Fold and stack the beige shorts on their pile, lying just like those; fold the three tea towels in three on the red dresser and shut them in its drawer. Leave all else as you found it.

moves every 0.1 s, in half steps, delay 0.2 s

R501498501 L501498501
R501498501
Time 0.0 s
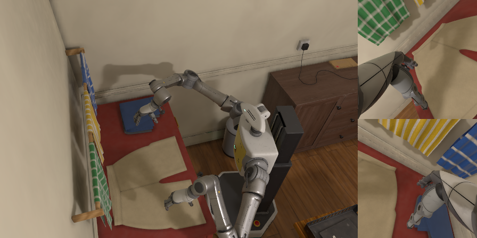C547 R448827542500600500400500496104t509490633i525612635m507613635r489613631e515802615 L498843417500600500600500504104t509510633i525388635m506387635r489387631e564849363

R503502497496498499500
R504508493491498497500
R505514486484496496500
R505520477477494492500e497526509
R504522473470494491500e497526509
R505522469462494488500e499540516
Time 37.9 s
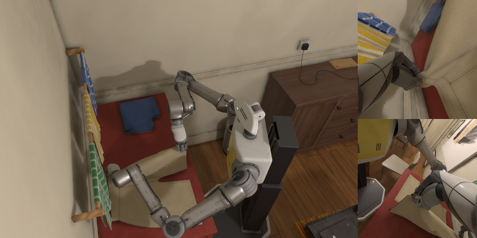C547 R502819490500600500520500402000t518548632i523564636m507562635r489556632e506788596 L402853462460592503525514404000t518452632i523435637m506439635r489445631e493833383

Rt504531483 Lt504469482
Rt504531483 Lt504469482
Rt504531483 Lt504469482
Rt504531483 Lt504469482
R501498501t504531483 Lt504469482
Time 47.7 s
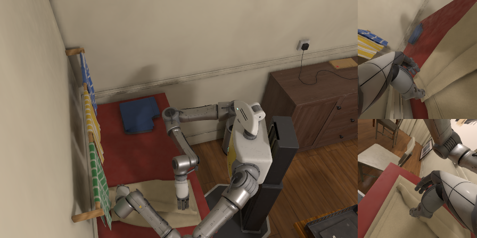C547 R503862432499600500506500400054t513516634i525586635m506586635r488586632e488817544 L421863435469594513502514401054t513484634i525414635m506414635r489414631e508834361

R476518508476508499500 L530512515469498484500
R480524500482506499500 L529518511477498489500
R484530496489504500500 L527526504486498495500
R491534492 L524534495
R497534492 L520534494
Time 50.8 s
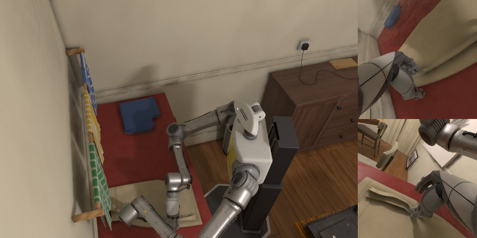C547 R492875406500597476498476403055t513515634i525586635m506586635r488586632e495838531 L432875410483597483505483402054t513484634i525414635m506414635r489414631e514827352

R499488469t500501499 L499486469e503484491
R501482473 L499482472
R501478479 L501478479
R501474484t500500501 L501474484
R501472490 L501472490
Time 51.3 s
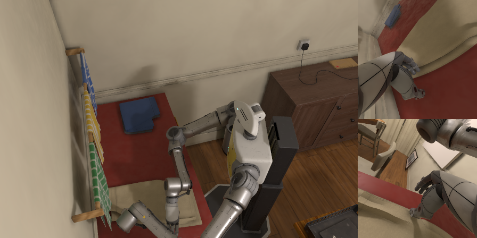C547 R492872397500597476498476403054t513516633i525586635m506586635r488586632e495835522 L431872401483597483505483402054t513484634i525414635m506414635r489414631e516824349

R503472494 L501472493
R501472496 L501474496
R503476497 L503476497
R503484500 L503482500
R504488501 L501486501
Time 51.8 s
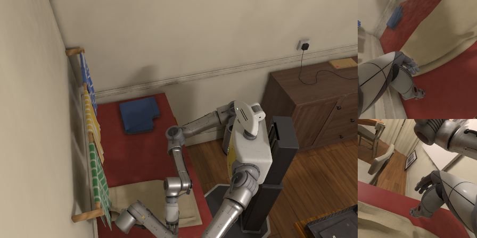C547 R491866394499597476498476403054t513516634i525586635m506586635r488586632e494831519 L431866399483597483505483402054t513484634i525414635m506414635r489414631e517821348

hold
hold
hold
R501494501e499488499 L503494503
R501482501e499476499 L503482503e496484504
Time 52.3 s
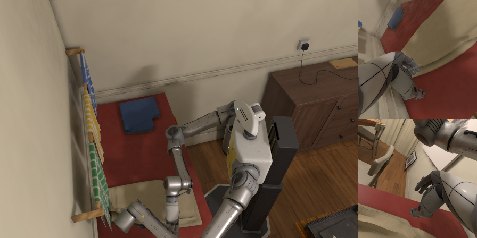C547 R492864394499597476498476403054t513516634i525586635m506586635r488586632e494830518 L431864399483597483505483402054t513484634i525414635m506414635r489414631e517819347

R503466503e499464499 L503464503e496468504
R503452503e499456499 L504450501e494458503
R503446503e499452499 L503446500e494456503
R501448501e499454499 L501448501e493458504
R501458501e500460497 L501458501e494464506
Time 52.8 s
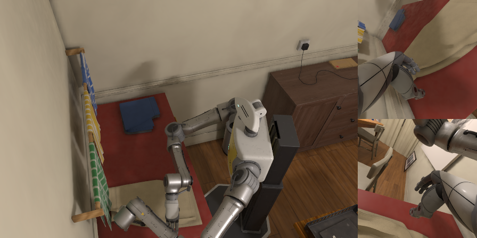C547 R492856394499597476498476403054t513516634i525586635m506586635r488586632e493823518 L431856399483597483505483402054t513484634i525414635m506414635r489414631e517813347

R501462501e501460499 L501462501e494466506
R503462503e501460499 L501460501e496462504
R503468503e501464499 L503466503e496464504
R503482503
hold
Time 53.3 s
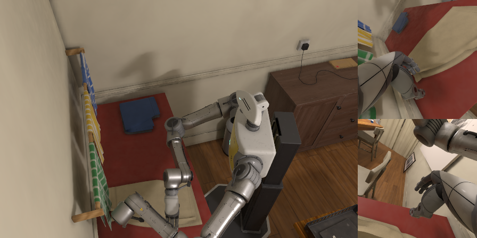C547 R492845394499597476498476403054t513516634i525586635m506586635r488586632e493811518 L431845398483597483505483402054t513484634i525414635m506414635r489414631e517802347

hold
hold
hold
hold
B497497509
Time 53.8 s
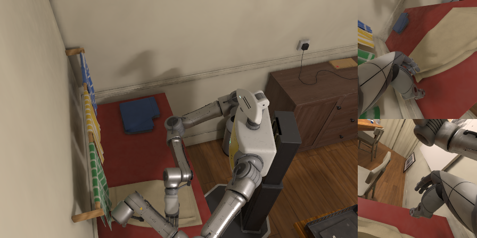C547 R491844394500597476498476403054t513516634i525586635m506586635r488586632e493809519 L431844399483597483505483402054t513484634i525414635m506414635r489414631e517799347

B493492525
L507494501500500500500 B488487542
B484482554
B482480561
B483480562
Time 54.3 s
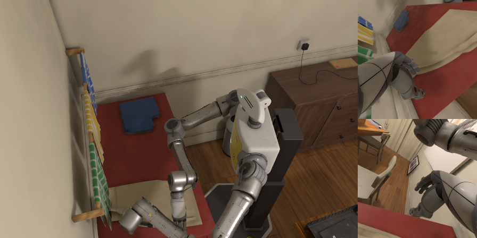C547 R503844388502597476507476403054t513516634i525586635m506586635r488586632e494809514 L443844387485597481514483402054t513484634i525414635m506414635r489414631e529799344

L497500503 B485482556
B488486544
B492491528
hold
hold
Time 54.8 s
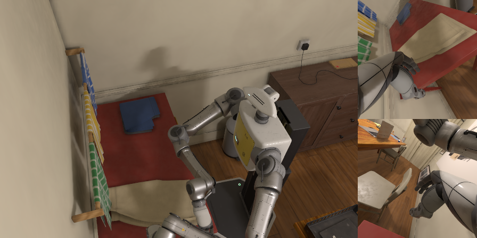C547 R531844380506597477526476406054t513516634i525586635m506586635r488586632e497809501 L472844368489597479532483407054t513484634i525414635m506414635r489414631e566799342

hold
hold
hold
hold
hold
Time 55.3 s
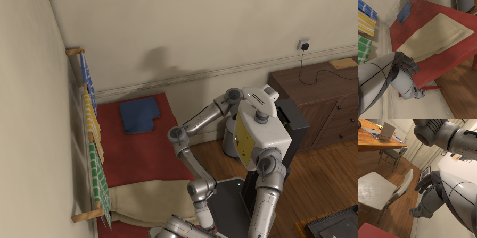C547 R532844380506597477527476407054t513516634i525586635m506586635r488586632e498809499 L473844367489597479533483407054t513484634i525414635m506414635r489414631e570799343

hold
R496498507500502500500i500499500 L499498504500498500500
R492498514500504500500 L497498509500496500500
R482498524501508499500 L496496513503494500500
R472498532501510499500t500501500r500499500 L490496516504492498500t500499500i500501500m500501500r500501500
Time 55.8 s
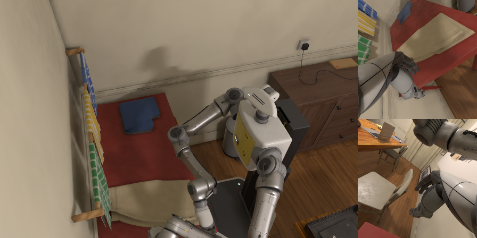C547 R532844381506597477526476406054t513516634i525586635m506586635r488586632e498809500 L473844367489597478534483408054t513484634i525414635m506414635r489414631e570799343

R463498542501514499500m500499500 L485498519504488498500
R452500551503518497500i500499500 L482500524506484500500
R443502556504520496500 L478500529507482498500
R439502561504522496500 L477502530507482498500t500499500i500501500m500501500r500501500
R436504561506524497500m500499500 L475502532507480498500t500495499i500502500
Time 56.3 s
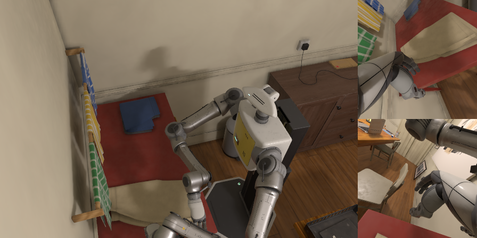C547 R521844391505597478513477403052t513517634i525585635m506585635r488585632e494812510 L469844372493598482544487411053t513483634i525415635m506415635r489414631e567801344

R436504558506522497500m500499500r500499500 L474504530507480498500t500499500i500501500
R435504557503522497500t500505499i500497500m500499500 L474504530508480500500
R435504557503522497500t500501500i500499500 L472504532508480500500m500501500r500501500
R435506557506524497500 L471504533507482498500
R435504554506524497500t500499500m500499500r500499500 L471504533507482498500t500499500i500501500
